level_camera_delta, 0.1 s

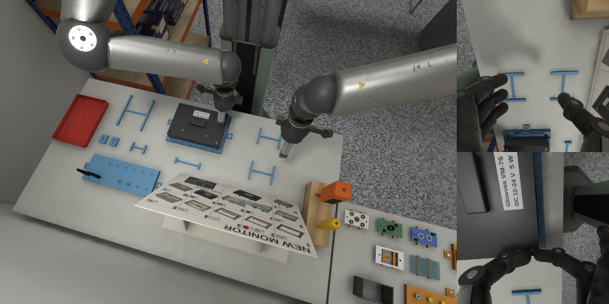R -27 731 420, -4 100 1, 27 0 96, 2, tips 0 -11 129, 23 89 139, 0 9 132, -23 95 136. L 172 660 276, 1 100 1, -37 1 -93, 69, tips 0 44 145, 23 -43 147, 0 -43 147, -23 -43 147. Base. Camera 789, -2 94 35, 100 2 0

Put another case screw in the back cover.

R500505500500500500498t500503498i500500500m500496498r500500500 L500500500500500500501t500500500 B500500500
